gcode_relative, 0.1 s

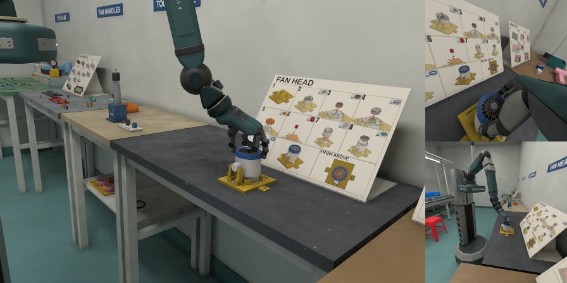R 630 -102 87, 24 31 -92, 75 -67 -3, 45, tips 16 6 124, 16 88 125, 6 44 64. Base. Camera 321 -860 343, 26 93 -27, 97 -26 4

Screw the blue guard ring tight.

G91 G1 X0.6 Y0.6 Z-0.2 A-2.9 B1.8 C4.3 S50.2
M100 (thumb) -0.5 -2.5 0.0
M100 (index) 0.0 2.8 -0.1
